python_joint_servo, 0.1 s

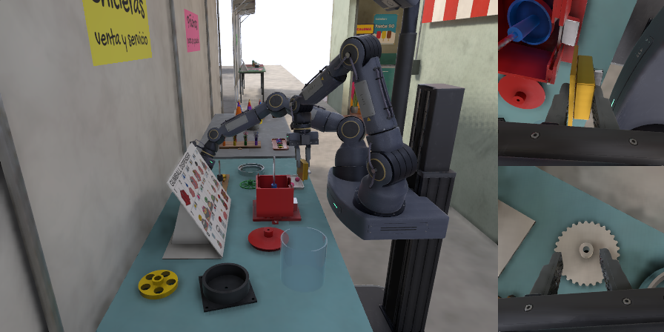R joints 21 67 14 49 -5 39 -54, 734 -287 57, 46 31 -83, 56 -83 0, 45. L joints -63 38 -11 105 -11 65 -21, 280 -55 207, -3 20 -98, -99 -13 1, 25. Torso joints 502. Base. Camera 484 1148 641, 0 -94 -34, -100 1 -2
right.servo_j([0.373, 1.168, 0.240, 0.847, -0.095, 0.680, -0.949])
right.gripper.move(0.045)
left.servo_j([-1.107, 0.669, -0.185, 1.825, -0.197, 1.138, -0.375])
left.gripper.move(0.025)
torso.move(0.502)
base.move(0.000, 0.000, 0.000)

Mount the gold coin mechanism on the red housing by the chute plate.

left.servo_j([-1.062, 0.724, -0.164, 1.739, -0.235, 1.145, -0.491])
left.gripper.move(0.000)
base.move(0.000, 0.000, 0.001)
